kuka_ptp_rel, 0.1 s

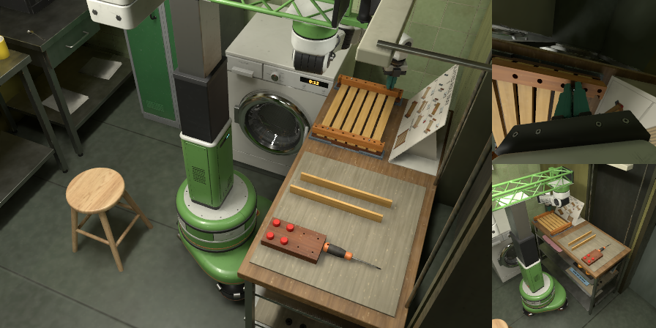R joints -95 70 96 42 -81 -72 118, 555 572 943, 0 0 -100, 92 40 0, 7. Torso joints 605. Base. Camera 673 -1288 2311, -28 62 -73, 91 40 -1

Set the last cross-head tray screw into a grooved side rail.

PTP_REL {A1 0.00, A2 -0.15, A3 -0.42, A4 -0.07, A5 0.33, A6 -0.16, A7 11.58}
GRIP(0.0)
